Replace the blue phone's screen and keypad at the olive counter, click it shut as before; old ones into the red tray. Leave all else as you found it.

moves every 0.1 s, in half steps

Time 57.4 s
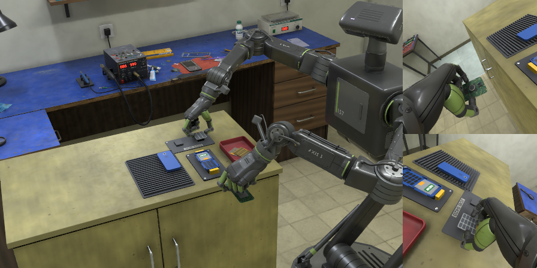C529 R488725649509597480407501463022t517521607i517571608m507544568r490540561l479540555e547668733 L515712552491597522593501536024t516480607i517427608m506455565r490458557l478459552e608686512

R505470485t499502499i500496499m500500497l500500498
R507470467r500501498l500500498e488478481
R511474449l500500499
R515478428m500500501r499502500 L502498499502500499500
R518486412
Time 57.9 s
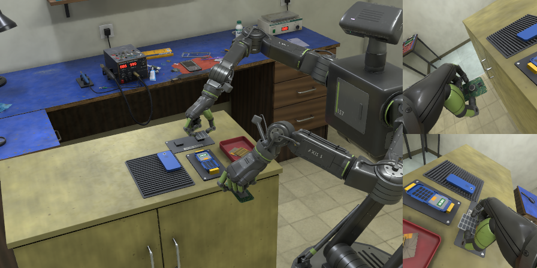C529 R490719636509597480407501463022t517521607i517571608m507544566r490541559l479540553e543663726 L515712552491597522593500536024t516480607i517427608m506455565r490458557l478459552e608686512

R518492401
R518496401
R518498401e466480417
R520502405498500501500e471484419
R516504419e479490427
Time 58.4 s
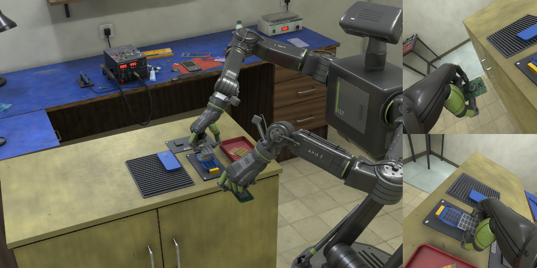C529 R494719612509597480407501463022t517521607i517571608m507544567r490542559l478540553e534658705 L515712552491597522593500536024t516480607i517427608m506455565r490458557l478459552e608685512

R515506437
R511510455
R506512472 L503496501
R503516486
R503514497
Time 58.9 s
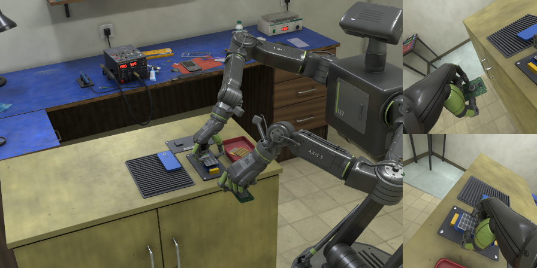C529 R496722601509597479407500463022t517521607i517571608m507544567r490542559l478540553e531658694 L515712551491597522593500536024t516480607i517427608m506455565r490458557l478459552e608686512

R501508502
hold
hold
R503498501
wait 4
R501498504
hold
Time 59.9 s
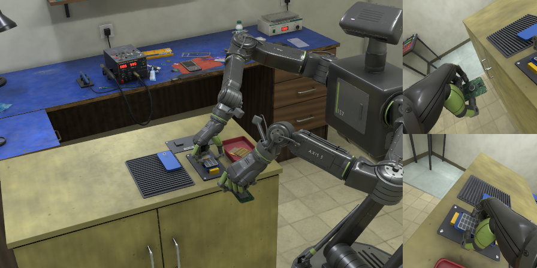C529 R496723601509597479407500463022t517521607i517571608m507544567r490542559l478540553e531659694 L515712551491597522593500536024t516480607i517427608m506455565r490458557l478459552e608686512

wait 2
R501500502 Lt501496499
R501504502
R501504502
R502504499500498500500
R502502499
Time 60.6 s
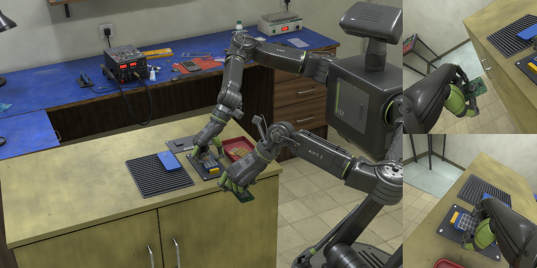C529 R496724601509597479407500463022t517521607i517571608m507544567r490542559l478540553e531660694 L515712551491597522593500536024t517480607i517427608m506455565r490458557l478459552e608686512

R503502501
hold
Rt499502499i501495498l500500501
hold
hold
Rt499501500i500498499
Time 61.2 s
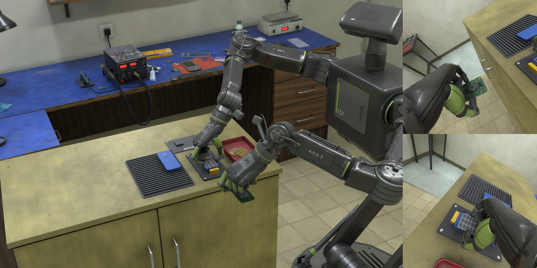C529 R496725601509597479408500462022t517521607i517571608m507544567r490542559l478540554e530660694 L515712551491597522593500536024t517480607i517427608m506455565r490458557l478459552e608686512

Rt500501500i499500500l500500499
Rt500498500i500502500
Rt500497500i500503500
hold
Rt500499500i500502500m500500502r500499502l501500502
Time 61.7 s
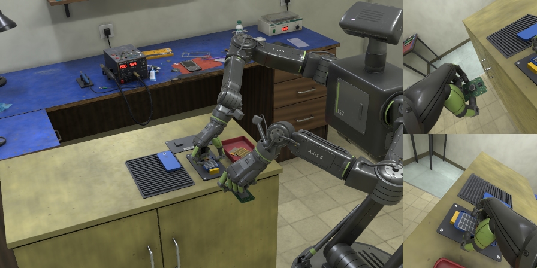C529 R496725601509597479408500462025t517519607i517574608m507544567r490542559l478540553e530660695 L515712551491597522593500536024t517480607i517427608m506455565r490458557l478459552e608686512

R503492501
R503486501
R502478499m500500502r500500502l500500502
R501472502m500499504
R501476502m500499504r500500502
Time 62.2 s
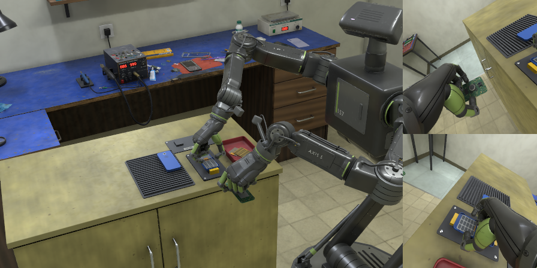C529 R496721601509597479408500462026t517519607i517575608m506544570r490541562l478540556e531658695 L515712551491597522593500536024t517480607i517427608m506455565r490458557l478459552e608686512

R503488501m500500503r500500502l500500502
Rm500500502r500500502
Rr500500502
Rl501500501
R498490507501500502500r500499501 L499498509
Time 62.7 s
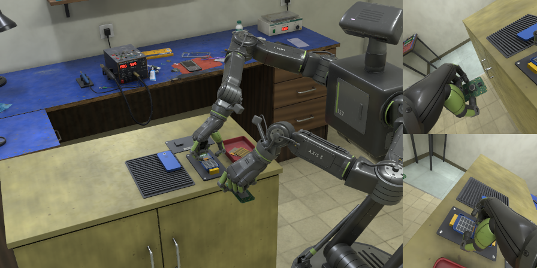C529 R496720601509597479408500462025t517519607i517575608m506543574r490541565l478540558e531658695 L515712551491597522593500536024t517480607i517427608m506455565r490458557l478459552e608686512

R493476522505500502500 L494498519
R485470544508502503500r500499501l500499501 L489498534
R474474568508502503500 L485498546
R466482586508500503500 L477500564
R462488598508500503500e519500561 L471500582e445494540
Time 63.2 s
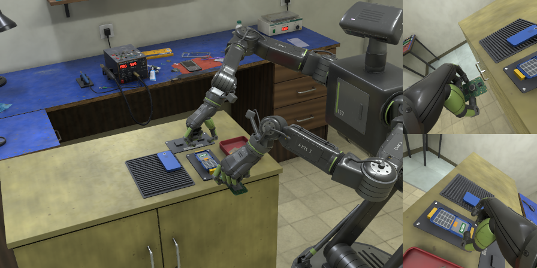C529 R489714617506599486407500462025t517519607i517575608m506543574r490540566l478539559e534656704 L511713564492597523593500536024t517480607i517427608m506455565r490458557l478459552e601686517

R459492601508500503500l501500500 L465500594501502502500e442492550
R459492601508500503500 L466500596e440492557
R461494600510500503500 L466500596
R462492598510500503500 L466500596
R461492596508500503500 L466500596
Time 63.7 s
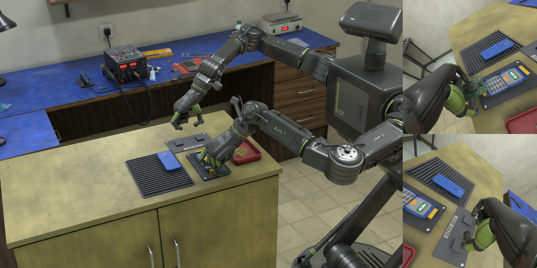C529 R479713642503600493407500462025t517519607i517575608m506543574r490540566l479539559e540659720 L502714587492597523594500535024t517480607i517427608m506455565r490458557l478459552e585684533

R464494591508500503500 L466502596501500502500
R470494578510500505500 L469506587
R478494560510502505500e510500515 L475510574e469496565
R486494537e507496508 L482514554
R497496514503500501500 L488516537
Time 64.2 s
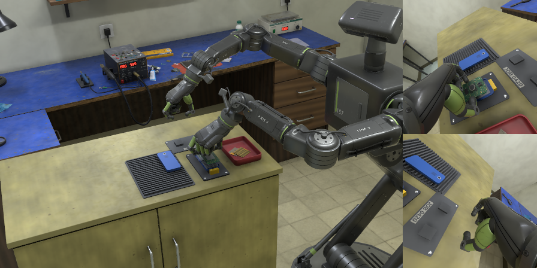C529 R471712661500600499407500463025t517519607i517575608m506543574r490540566l479539559e545661728 L493716609491597523594500535024t517480607i517427608m506455565r490458557l478459552e575684551

L494520519501500502500
L498516507
L503512501
R502496499
hold
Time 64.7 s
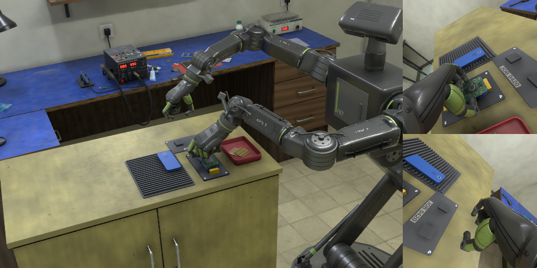C529 R471712661500600500407500463025t517519607i517575608m506543574r490540566l479539559e545661728 L492720612491597524594501535024t517480607i517427608m506455565r490458557l478459552e574686554

hold
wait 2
L503498497
R503498497 L502498495
hold
R503496497 L504496499
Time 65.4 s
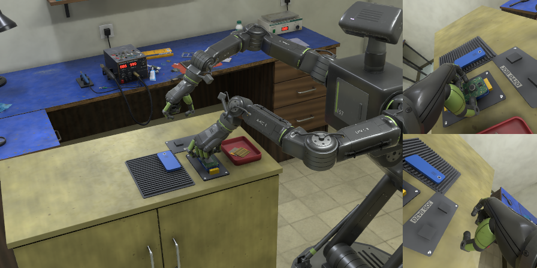C529 R471712661500600500407500463025t517519607i517575608m506543574r490540566l479539559e545661727 L492721611491597524594501535024t517480607i517427608m506455565r490458557l478459552e574686553

L504496499t499496499
R504496499
L504498499
L504502499
L504506499
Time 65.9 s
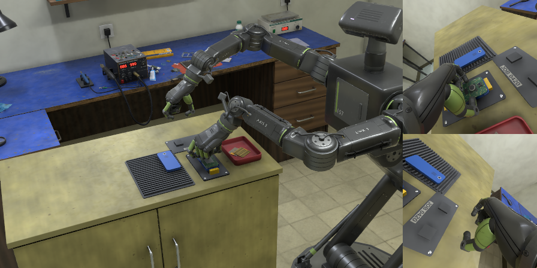C529 R471712661500600500407500463025t517519607i517575608m506543574r490540566l479539559e545661727 L493721611491597524594501535024t516480607i517427608m506455565r490458557l478459552e574686553

L504506499
L504506499
hold
L502502499
hold
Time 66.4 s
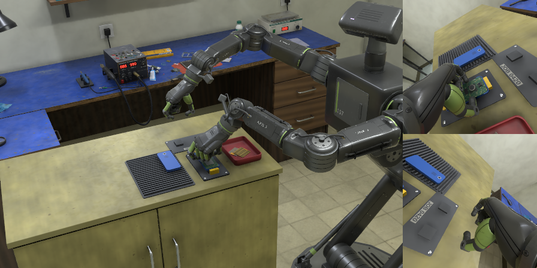C529 R471712661500600500407500463025t517519607i517575608m506543574r490540566l479539559e545661727 L493723611491597523594501535024t516480607i517427608m506455565r490458557l478459552e574687553

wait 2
L504498500
L504496500
L503496501500498500500
hold
L503498501500498500500
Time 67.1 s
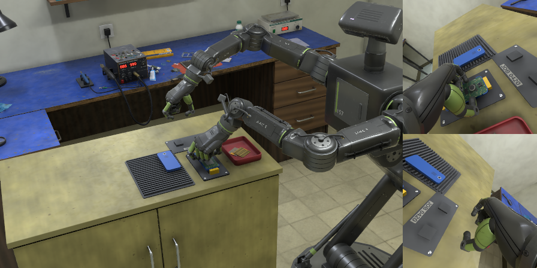C529 R471712661500600500407500463025t517519607i517575608m506543574r490540566l479539559e545661727 L493722612491597523593500536024t516480607i517427608m506455565r490458557l478459552e574687553

hold
L504500499
hold
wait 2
Ri500501501m500500501
Rt500496508i500507510m499501512
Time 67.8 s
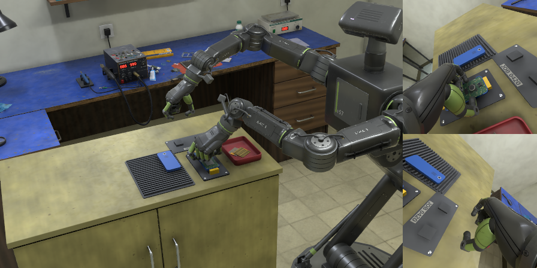C529 R471712661500600500407500463026t517519607i517575609m506543575r490540566l479539559e545661727 L493723612491597523593500536024t516480607i517427608m506455565r490458557l478459552e574687554

Rt502486515i502519516m498510532
Rt499475516i504525514m499538547
Rt499474509i506521506m501560538
Rt499483502i506511501m502547519
Rt498492498i504505499m502529502
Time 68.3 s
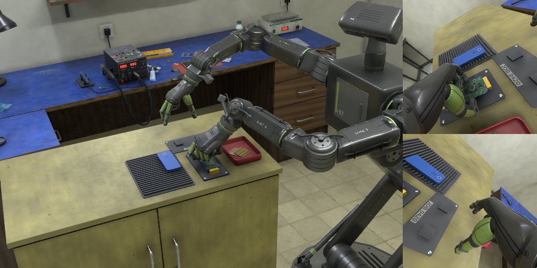C529 R471712661500600500407500463096t517489624i523605625m506598626r490540566l479539559e545661727 L493723612491597523593500536024t516480607i517427608m506455565r490458557l478459552e574687554

Rm500511499
Rt499499500
hold
Rt500512501i500488501m500490500 Lt500497499i500504499
Rt500516501i500483501m500487500 Lt500499500i500501500
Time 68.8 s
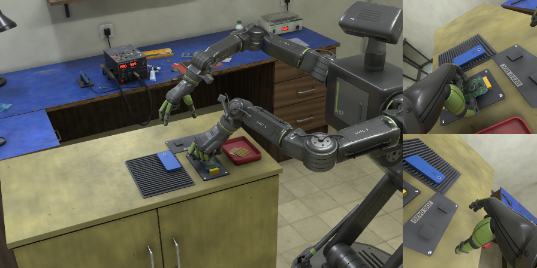C529 R471712661500600500407500463096t515490624i524603625m506604625r490540566l479539559e545661727 L493723612491597523593500536024t516480607i517427608m506455565r490458557l478459552e574687554

Rt500515501i500485501m500487500 Lt500502500i500498500
Rt500507500i500494500m500488500 Lt499504500i500496500
Rt500506500i500495500m500495500
Rm500495500 Lt500502500m500501503r500500502l500500501
Rt500505500m500499500r500500499 Lm500501505r500501504
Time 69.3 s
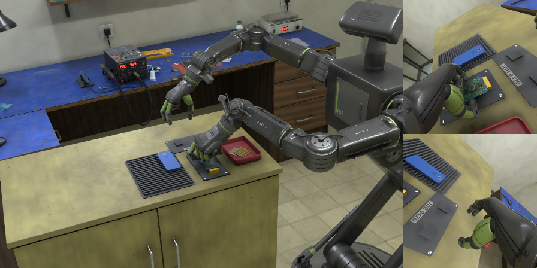C529 R471712661500600500407500463064t515507624i524586625m506587625r490540566l479539559e545661727 L493723612491597523593500536029t516484607i516423608m506456566r490458558l478459552e574687554

Rt500501500r501500500 Lm500500506l501502505
Rm500499500 L502492499m500500506l501501503
L502480499m500500505r500500502
R502498495 L504468494r500500502l500500502
R501496480r499500500 L508458482
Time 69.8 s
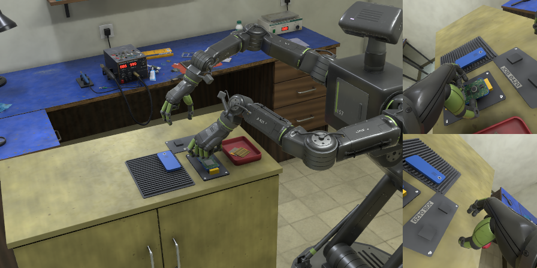C529 R471712661500600500407500463063t515508624i524586625m506586625r491540566l479539559e544661727 L493720611491597523593500536029t516484607i516423608m506456574r490459562l478460556e574686553

R497494463 L516458462r500500502e508474471
R494494445 L526468432r500500502l500500502
R492494428 L534478410500498500500
R490494412 L540490402r500500502
R488492402 L541494399499500498500r500501501l501500501
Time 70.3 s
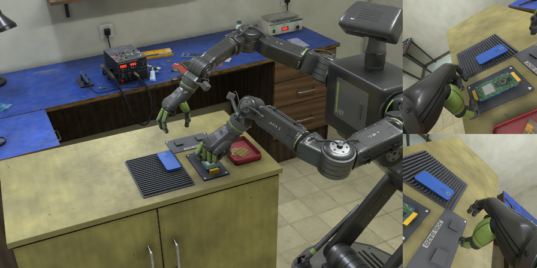C529 R468712642501600500407500463063t515508624i524586625m506586625r490540566l479539559e538658715 L500713591490597523593501537029t516484607i516423608m506456574r490459565l478460559e581683538

R487492398 L541498399r500501501
R487494398 L539496400e555498432
R487496398 L539496400499500498500
R489498404 L539496400
R492502416 L537496407
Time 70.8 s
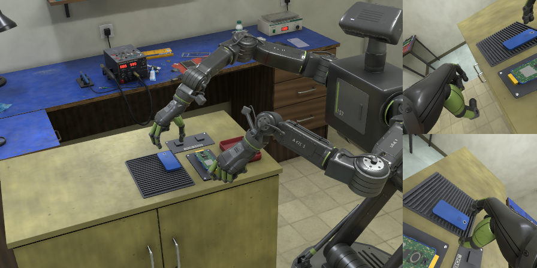C529 R464711618501600500407501463063t515508624i524586625m506586625r490540566l479539559e531657690 L509712566491597522593500537029t516484607i516423608m506456574r490460566l479461559e597684520

R493508432e491506426 L534498414497500499500
R494518457 L526498434
R497518480 L519496454
R500512496500500500500 L509498479
hold
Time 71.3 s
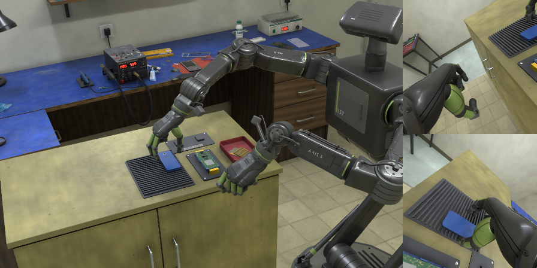C529 R463715607501600500407501463063t515508624i524586625m506586625r490540566l479539559e530659679 L515712550491597521593500537029t516484607i516423608m506456574r490460566l479461559e608685512

L501498504
hold
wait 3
R501498504 L501498504
hold
hold
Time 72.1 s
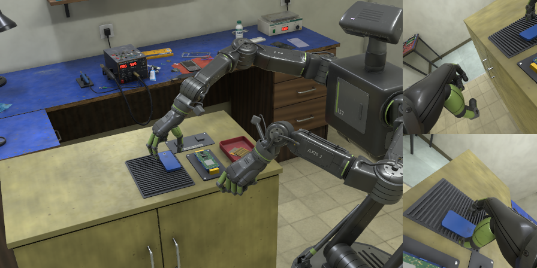C529 R462715607500600500407501463063t515508624i524586625m506586625r490540566l479539559e530659680 L515712551492597521593500537029t516484607i516423608m506456574r490460566l479461559e607685512

hold
R501512502
R501526502
R501528504500498500500
R503520503
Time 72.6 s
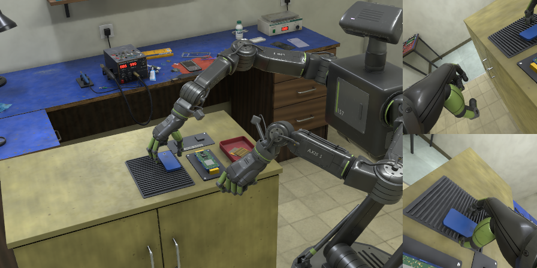C529 R462719607501600500407501463063t515508624i524586625m506586625r490540566l479539559e529661680 L515712551492597521593500537029t516484607i516423608m506456574r490460566l479461559e607685512

R503514501
R503508501
R503504501
hold
hold
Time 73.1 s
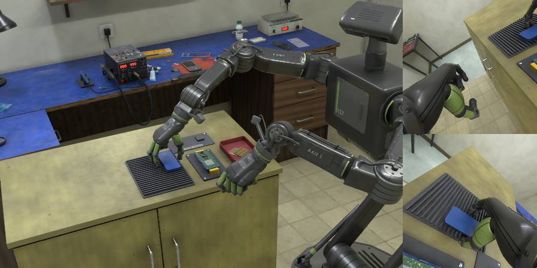C529 R462722608500600500408501462063t515508624i524586625m506586625r490540566l479539559e529662680 L515712551492597521593500537029t516484607i516423608m506456574r490460566l479461559e607685512

hold
Rt500512500i500487500m500488500
hold
Rt500512500i500488500m500488500
Rt499500500i499500500m500495500
Rt500505499i499498499m500499499
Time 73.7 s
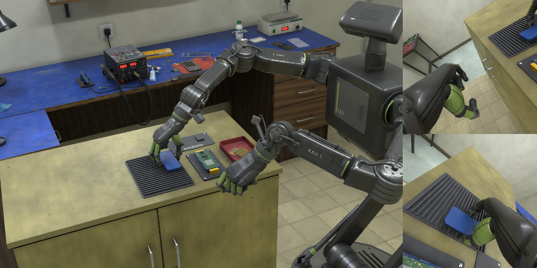C529 R462722608501600500408501462045t515516625i524575626m506575626r490540566l479539559e529662680 L515712551492597521593500537029t516484607i516423608m506456574r490460566l479461559e607685512

Rt501512498i499495499m500496498r500500497l500500498
Rt502519497i500492499m500494498
Rt501517497m500493498r500500497l501500497
Rt501517497i499490499m500491498r500500497
Rr500500497l501501498
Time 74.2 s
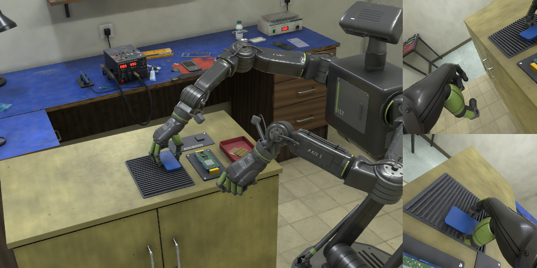C529 R462722608501600500408501462043t515517624i524575625m506575625r490540562l479539556e529662680 L515712551492597521593500537029t516484607i516423608m506456574r490460566l479461559e607685512

R503492501r500500497l500500498
R503486501t501517497r500500497l500500498
R504476500
R509468501r500501497l500501498
R526464501
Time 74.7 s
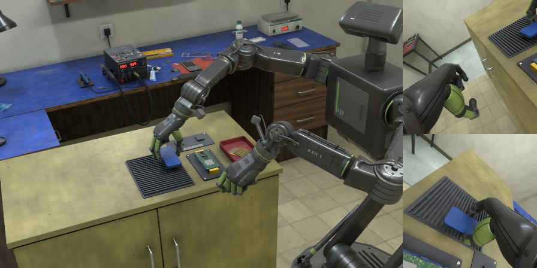C529 R464717607501600500408501462043t515517624i524575626m506575625r490540558l479540553e529660680 L515712551492597521593500537029t516484607i516423608m506456574r490460566l479461559e607685512

R549466501
R575472499r500501499l500501498
R594484499
R599496497
R589504498r500501499e512474515
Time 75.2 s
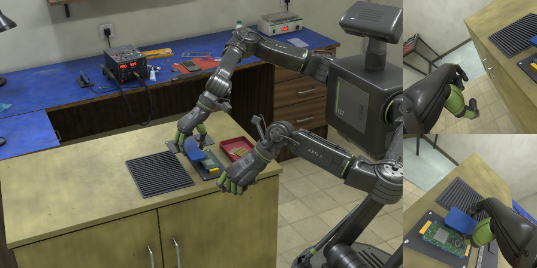C529 R485713607500600500408500462043t515517624i524575626m506575625r490541557l478541551e532652688 L515712551492597521593500537029t516484607i516423608m506456574r490460566l479461559e607685512

R568510500e509480507
R549512499e503494501
R530516499r499502499
R513518501
R505514502 L501498502
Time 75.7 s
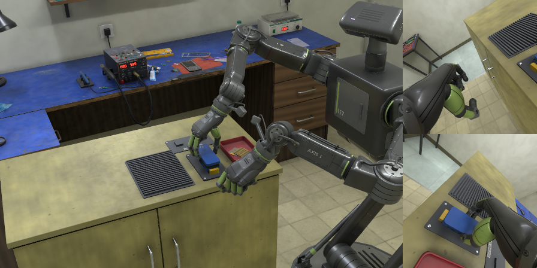C529 R494717607500600500408500462043t515517624i524575626m506575625r490543556l478541551e533650690 L515712551492597521593500537029t516484607i516423608m506456574r490460566l479461559e607685512

R503504501500502500500
hold
hold
hold
R499502503
R499506503
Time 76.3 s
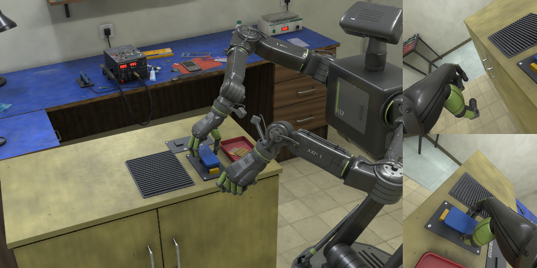C529 R494718607500600500407500463043t515517624i524575626m506575625r490543556l478541551e533650690 L515712551492597521593500537029t516484607i516423608m506456574r490460566l479461559e607685512

R499508503
R501506502
R503504501
R503504501
hold
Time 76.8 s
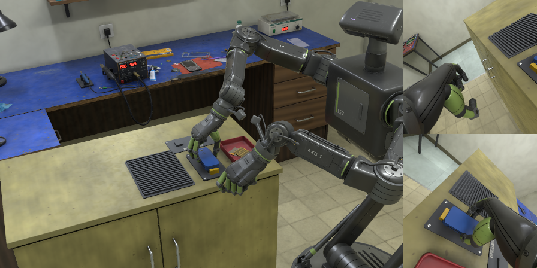C529 R494720607500600500407500463043t515517624i524575626m506575625r490543556l478541551e532651690 L515712551492597521593500537029t516484607i516423608m506456574r490460566l479461559e607685512

hold
Rt501513498i500493499m500494499
Rt500504500i500498500m500498500
Rt500499500i500501500m500501500
Rt500497500i500503500m500503500
Rt500495500i500505500m500505500
Rt500493500i500508500m500508500r500498504l500499504
Rt500496500i500506500m500505500r500499503l500499503
